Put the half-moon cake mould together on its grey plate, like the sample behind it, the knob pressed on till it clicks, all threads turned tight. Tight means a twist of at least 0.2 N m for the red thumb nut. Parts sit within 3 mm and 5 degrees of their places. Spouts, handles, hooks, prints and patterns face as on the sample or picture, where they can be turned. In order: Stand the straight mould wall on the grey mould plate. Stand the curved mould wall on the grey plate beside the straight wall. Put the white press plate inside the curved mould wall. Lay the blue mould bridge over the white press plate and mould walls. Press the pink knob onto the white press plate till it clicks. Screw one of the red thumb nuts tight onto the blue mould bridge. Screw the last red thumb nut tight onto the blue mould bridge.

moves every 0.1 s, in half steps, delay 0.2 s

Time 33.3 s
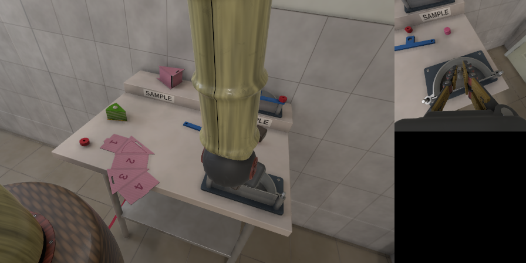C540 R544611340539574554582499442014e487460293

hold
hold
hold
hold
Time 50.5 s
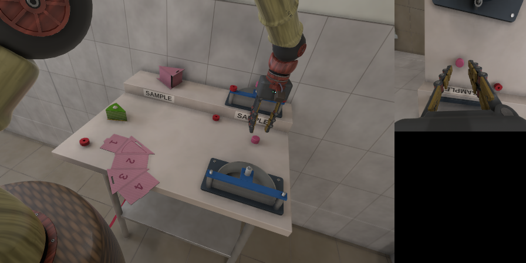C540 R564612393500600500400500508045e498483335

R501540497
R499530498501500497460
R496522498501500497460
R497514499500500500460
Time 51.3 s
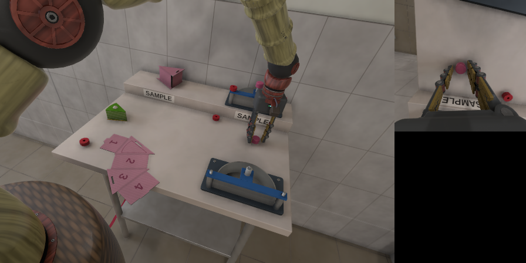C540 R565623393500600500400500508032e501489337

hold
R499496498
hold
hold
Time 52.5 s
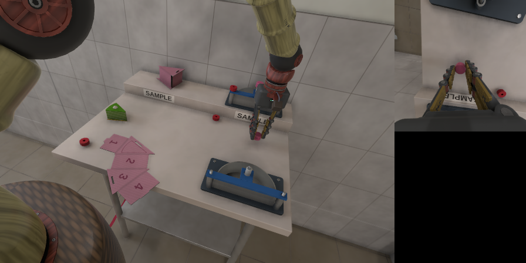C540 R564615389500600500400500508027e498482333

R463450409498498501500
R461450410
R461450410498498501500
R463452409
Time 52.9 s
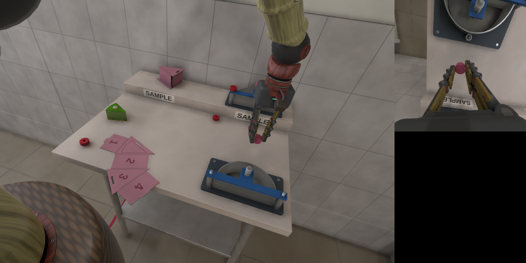C540 R556603369501600501400501506027e489464318

R464454411498498501500
R467464419
R470476431
R479494447
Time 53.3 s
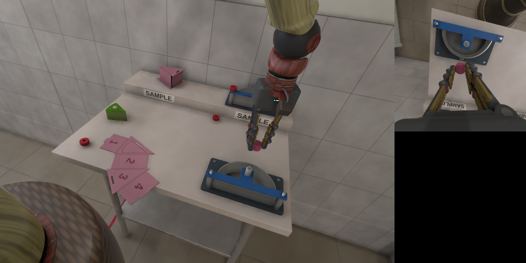C540 R549595353501600501400501505027e482455309

R483510461
R490520478
R494520492
R496512498
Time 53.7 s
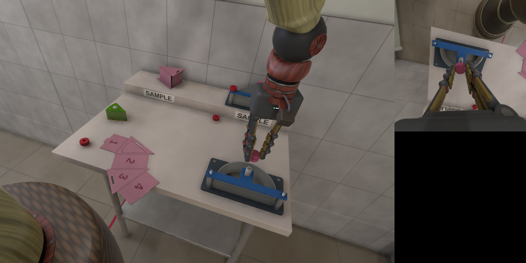C540 R544593341500600501400500505027e479451303

R497502499
R497496499
hold
hold
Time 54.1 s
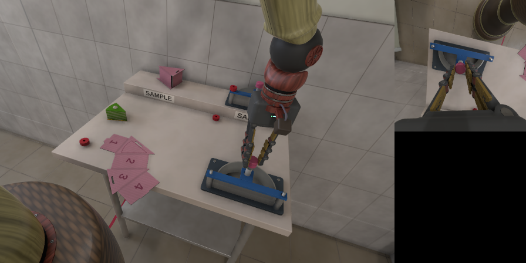C540 R544596340500600500400500505027e480452303

hold
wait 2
R497502499
R500510500
R500512500
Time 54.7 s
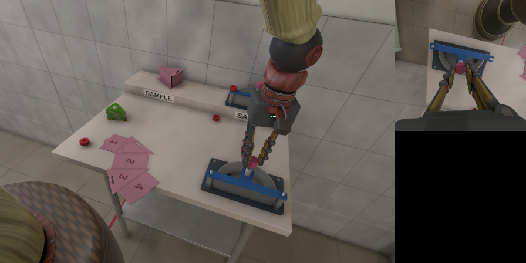C540 R544596340500600500400500505027e480452303

R499510498
R496512498
R494518499
R496522498
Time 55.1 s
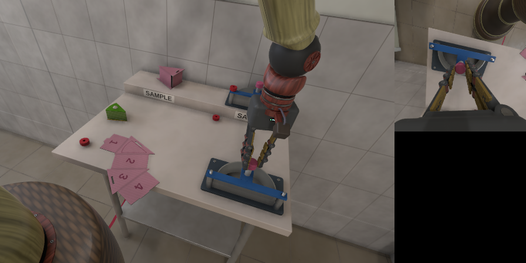C540 R544599340500600500400500505027e482453304

R496526498
R494534499
R493542497
R493544497
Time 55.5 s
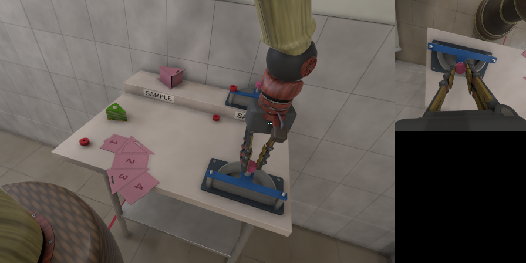C540 R544601340501600501400501505027e483454305

hold
hold
hold
hold
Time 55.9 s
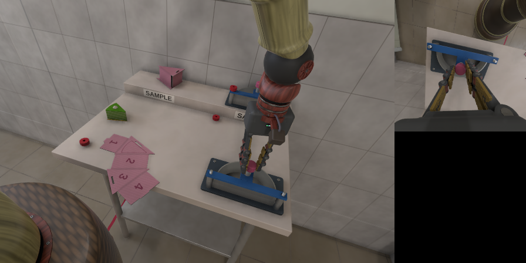C540 R544603340502600500400502505028e484455306

R493520497
R496508498
R496492498
R497476499
R496464498
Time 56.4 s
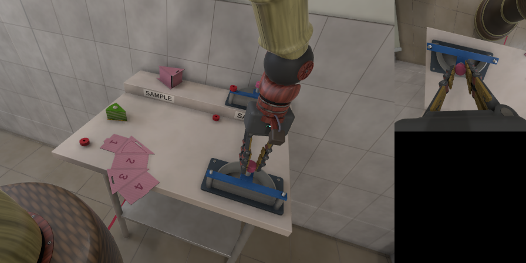C540 R544603340501600500400501505027e483455305

R496462498
R495476496
hold
R500496500
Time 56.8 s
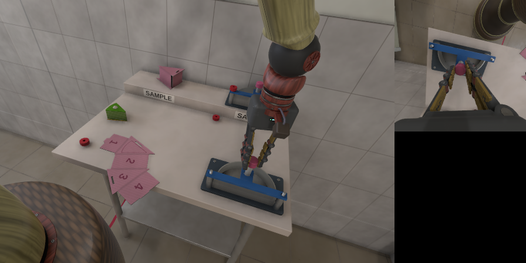C540 R544597340500600500400500505027e480452303

hold
hold
hold
hold
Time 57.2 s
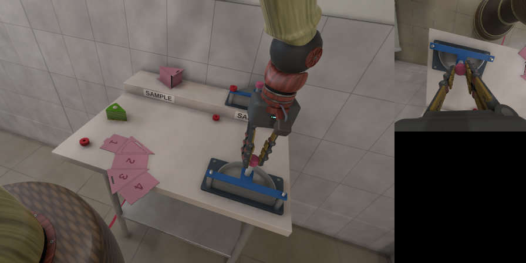C540 R544597340500600500400500505027e480452303

hold
hold
R497504499
R497510499
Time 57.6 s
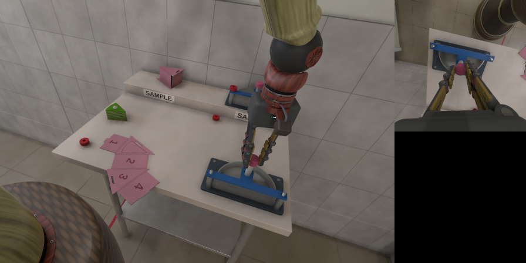C540 R544597340500600500400500505027e480452303

R494516499
R494518499
R496518498
R497512499
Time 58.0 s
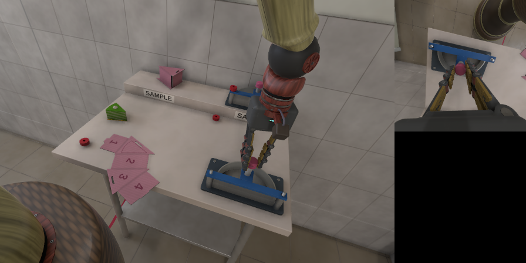C540 R544600340500600500400500505027e481453304

R497504499
hold
hold
R497498499500500500513
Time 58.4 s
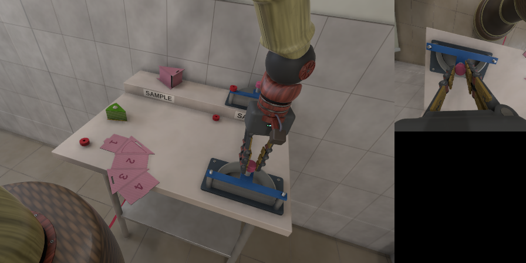C540 R544603340500600500400500505027e483455305

hold
hold
hold
hold
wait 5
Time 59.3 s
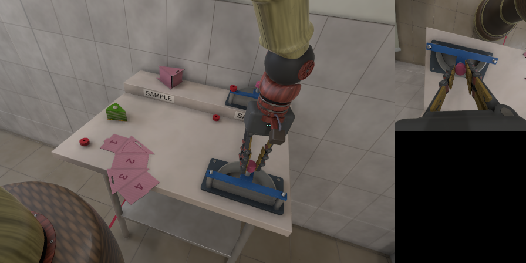C540 R544603340501600500400501505030e483455305

hold
hold
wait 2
R497484499
R497470502500498500500
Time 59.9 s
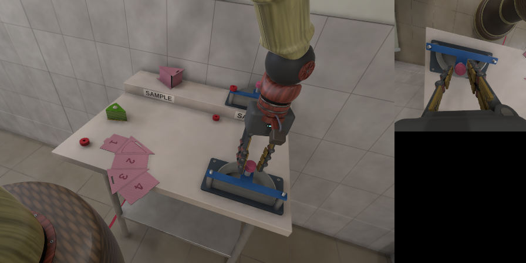C540 R544603340500600500400500505040e483455305

R493454514
R489452534500496500504
R487474567500494500500
R482504594500490500500
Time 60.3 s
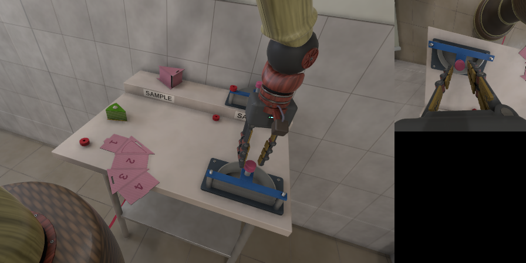C540 R543596342500600500400500504040e480453304

R478522607500488500500
R479522608500488500500
R478520607501488502500
R477518605503490501500
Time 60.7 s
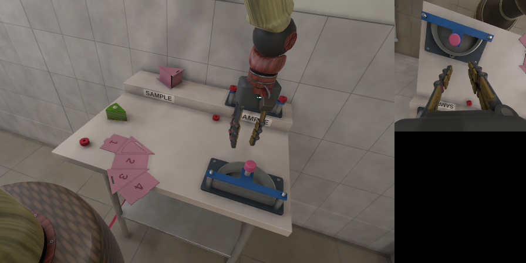C540 R540598362500600499400500497044e479455313

R478520607503490501500
R478520607502488499500
R478522607502488499500
R480520606503488501500
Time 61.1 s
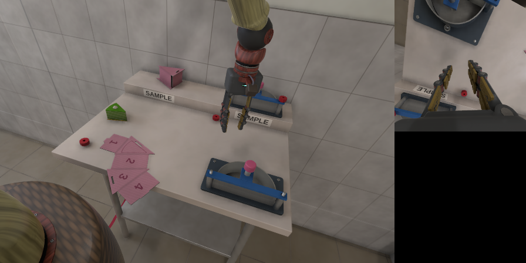C540 R536602384500600499401500489044e480462326

R480520606503490501500
R480520603503490501500
R482518592502490499500
R487514577502490499500
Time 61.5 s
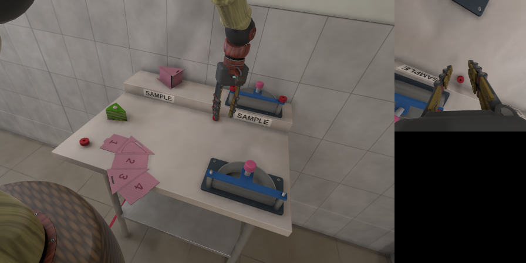C540 R532607407500600499402500481044e480472339

R490508553
R493504529503496501500
R498498511
hold
